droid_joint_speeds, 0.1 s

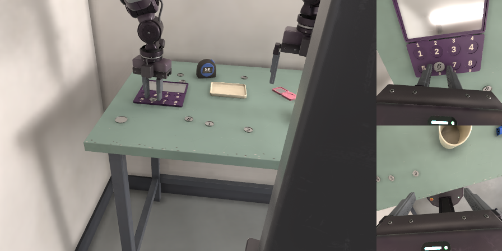R joints 3 -3 -40 97 -4 -102 44, 374 42 176, 0 0 -100, 0 -100 0, 110. L joints 35 47 -56 46 -58 -16 73, 449 460 24, -1 0 -100, 0 -100 0, 32. Torso joints 931. Base. Camera -336 87 469, 80 26 -54, 32 -95 3

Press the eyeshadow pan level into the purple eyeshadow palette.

[0.00, 0.00, 0.00, 0.01, 0.00, -0.01, 0.00, 0.00, 0.12, 0.48, -0.13, 0.79, -0.32, 0.03, 0.54, 0.58, -0.003, 0.000, 0.000, 0.00]
